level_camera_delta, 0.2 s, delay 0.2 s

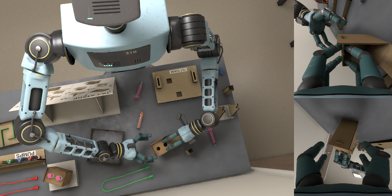R 14 1210 35, 89 45 7, -22 29 93, 88, tips 19 -52 131, 19 52 131, -19 52 131, -19 -51 131. L 92 1202 52, -77 47 -43, 41 88 24, 0, tips 18 6 131, 19 -7 130, -19 -8 131, -19 5 131. Base. Camera 2101, 0 98 21, 100 0 0

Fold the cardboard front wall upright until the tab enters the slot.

R522517489527473516501t500500500i500501500m500501499r500500500 L501501500500500500500t500489495i500521489m500519490r500478486 B500500500
